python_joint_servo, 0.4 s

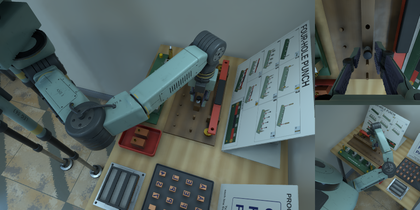R joints 43 99 -84 92 -81 96 -32, 768 38 73, 1 0 -100, 99 -14 1, 31. Torso joints 594. Base. Camera 729 -376 687, -15 50 -85, 98 18 -7
arm.servo_j([0.742, 1.735, -1.458, 1.601, -1.407, 1.674, -0.557])
arm.gripper.move(0.031)
torso.move(0.594)
base.move(0.000, 0.000, 0.000)

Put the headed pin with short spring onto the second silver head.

arm.gripper.move(0.000)
